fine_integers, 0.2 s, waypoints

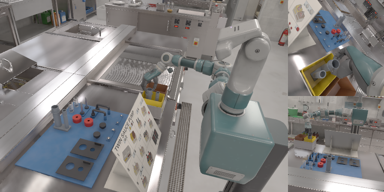R 397 -546 179, -3 3 -100, 88 47 -1, 30, tips 15 24 124, 24 69 125, 6 70 125, -10 43 56, -22 42 51. Base. Camera 215 557 892, 16 -81 -57, -97 -24 8
39721,-54619,17852,-15909,-26592,-161,3031,1509,2415,12439,2364,6920,12517,626,6971,12536,-1026,4308,5613,-2197,4158,5104,0,0,0

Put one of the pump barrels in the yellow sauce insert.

39690,-54637,17274,-15914,-26592,-142,1553,1645,4555,11836,2256,6125,12291,596,5947,12219,-1077,4266,5583,-2130,4087,5131,-2,2,-2
